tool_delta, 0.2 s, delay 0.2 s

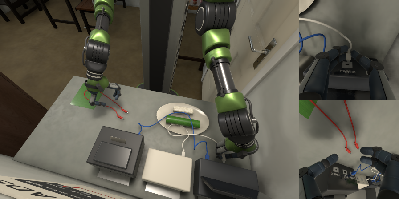R -182 555 357, 28 95 -14, 79 -14 59, 46, tips 0 -32 130, 12 31 131, -12 31 131. L 297 588 127, -5 100 -8, 97 2 -26, 6, tips 0 12 146, 12 -10 147, -12 -13 147. Base. Camera 635, 0 83 55, 100 0 0

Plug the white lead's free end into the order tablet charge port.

R504497505504514483500t500500500i500500500m500500500 L500500500500500500494t500490496i500508497m500508497 B500500500
